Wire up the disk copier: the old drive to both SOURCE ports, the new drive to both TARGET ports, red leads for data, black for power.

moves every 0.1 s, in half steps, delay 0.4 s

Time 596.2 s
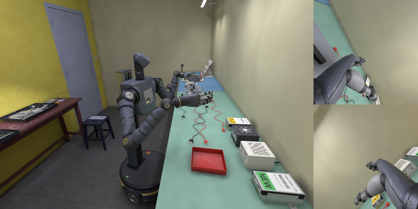C522 R560572469572494569569489428096t515488623i521606624m504606625r487607622l472604602e452634441 L587581629536487408413460472096t515512623i521394624m504394625r487393622l472396602e519652654

hold
Lm500502500
Li498500500m500519499r500511501l500502501
Li496500500m500544485r500542494l502524507
Li495500500m502555462r502563467l506554496
Lm502541456r503551448l507561468
Li498500500m502518469l505539455
Ll501511465
Lm500501493l500499483
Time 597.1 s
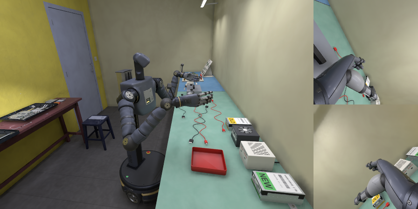C522 R560572469572494569569489428096t515488623i521606624m504606625r487607622l472604602e452634441 L587581629536487408413460472086t515512623i518395624m504427618r487422620l473410608e519652654

Lr500500495
Rm500498500 Ll501500497
Ri498500500m500481499r500489501l500498501
Ri496500500m500456485r500458494l502476507
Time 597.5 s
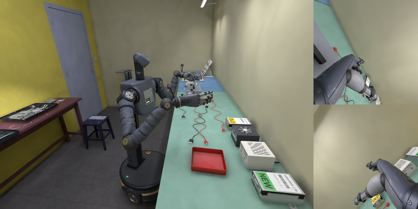C522 R560572469572494569569489428096t515488623i521606624m504606625r487607622l472604602e452634441 L587581629536487408413460472072t515512623i516395624m506456578r490460571l478461563e519652654

Ri495500500m502445462r502437467l506446496
Rm502459456r503449447l507439468
Ri498500500m502482469r502476456l505461455
Rr501496479l501489465
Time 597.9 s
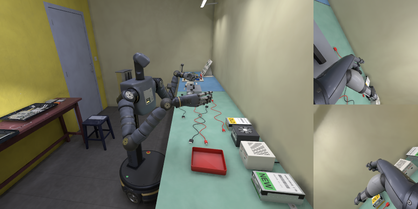C522 R560572469572494569569489428096t515488623i520606624m504594625r487600622l472602603e452634441 L587581629536487408413460472072t515512623i516395624m506457575r490460567l479461560e519652654

Rm500499493l500501483
Rr500500498
Rr500501496l501500497
R499498503502498499500
